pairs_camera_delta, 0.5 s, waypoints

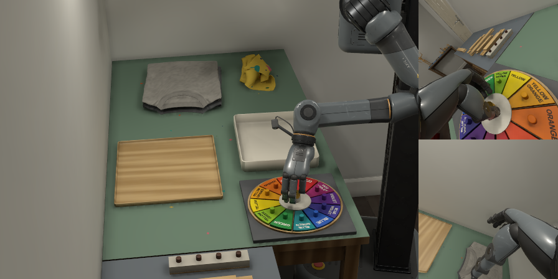R -70 -456 2085, 3 85 52, -98 -7 18, 96, tips 17 -13 122, 29 106 123, 6 107 125, -18 107 121. L 225 146 1908, 3 85 53, 28 -51 81, 34, tips 22 -21 124, 26 -72 124, 6 -71 125, -13 -40 67. Base. Camera 1189, -3 -85 -52

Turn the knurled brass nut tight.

R: position x=+0 y=-1 z=+0 rotation rx=+0.0 ry=-0.1 rz=+0.1 | L: position x=+17 y=+11 z=-18 rotation rx=+0.0 ry=+0.1 rz=-0.2 grip=+1 thumb thumb_x=-8 thumb_y=+2 thumb_z=-1 index index_x=+0 index_y=+0 index_z=+0 middle middle_x=+0 middle_y=+0 middle_z=+0 ring ring_x=+0 ring_y=+0 ring_z=+0 | base forward=+0 left=+0 turn_left=+0.1
